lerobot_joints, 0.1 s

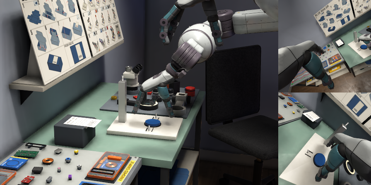R joints 110 22 -95 103 41 -82 85, 744 76 70, 1 -6 -100, 100 0 1, 85, tips 21 -14 152, 22 129 153, 8 54 94. L joints 95 87 -35 123 85 -87 35, 567 445 426, 0 0 -100, -100 0 0, 119, tips 22 14 152, 30 -130 154, 6 -130 154. Torso joints 410. Base. Camera 436 1715 662, 21 -93 -30, -98 -22 1
{"right_j1.pos": 109.5, "right_j2.pos": 22.4, "right_j3.pos": -95.4, "right_j4.pos": 102.9, "right_j5.pos": 40.9, "right_j6.pos": -81.9, "right_j7.pos": 85.4, "right_grip.pos": 71, "right_thumb_x.pos": 21.2, "right_thumb_y.pos": -13.6, "right_thumb_z.pos": 151.8, "right_index_x.pos": 21.7, "right_index_y.pos": 129.3, "right_index_z.pos": 152.9, "right_middle_x.pos": 8.3, "right_middle_y.pos": 53.9, "right_middle_z.pos": 94.0, "left_j1.pos": 95.4, "left_j2.pos": 87.4, "left_j3.pos": -34.5, "left_j4.pos": 123.3, "left_j5.pos": 85.1, "left_j6.pos": -86.5, "left_j7.pos": 34.8, "left_grip.pos": 100, "left_thumb_x.pos": 21.5, "left_thumb_y.pos": 13.6, "left_thumb_z.pos": 151.9, "left_index_x.pos": 29.9, "left_index_y.pos": -129.6, "left_index_z.pos": 153.6, "left_middle_x.pos": 5.8, "left_middle_y.pos": -130.1, "left_middle_z.pos": 154.5, "t1.pos": 410.3, "forward.pos": 0.0, "left.pos": 0.0, "turn_left.pos": 0.0}

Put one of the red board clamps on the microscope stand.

{"right_j1.pos": 110.3, "right_j2.pos": 25.1, "right_j3.pos": -95.9, "right_j4.pos": 104.2, "right_j5.pos": 41.4, "right_j6.pos": -79.6, "right_j7.pos": 83.5, "right_grip.pos": 61, "right_thumb_x.pos": 21.2, "right_thumb_y.pos": -4.2, "right_thumb_z.pos": 153.4, "right_index_x.pos": 21.7, "right_index_y.pos": 122.6, "right_index_z.pos": 154.4, "right_middle_x.pos": 8.3, "right_middle_y.pos": 53.6, "right_middle_z.pos": 93.7, "left_j1.pos": 95.5, "left_j2.pos": 87.2, "left_j3.pos": -34.4, "left_j4.pos": 123.4, "left_j5.pos": 85.1, "left_j6.pos": -86.8, "left_j7.pos": 35.0, "left_grip.pos": 100, "left_thumb_x.pos": 21.5, "left_thumb_y.pos": 13.6, "left_thumb_z.pos": 151.9, "left_index_x.pos": 29.9, "left_index_y.pos": -129.6, "left_index_z.pos": 153.6, "left_middle_x.pos": 5.8, "left_middle_y.pos": -130.1, "left_middle_z.pos": 154.5, "t1.pos": 410.0, "forward.pos": 0.1, "left.pos": 0.1, "turn_left.pos": 0.0}
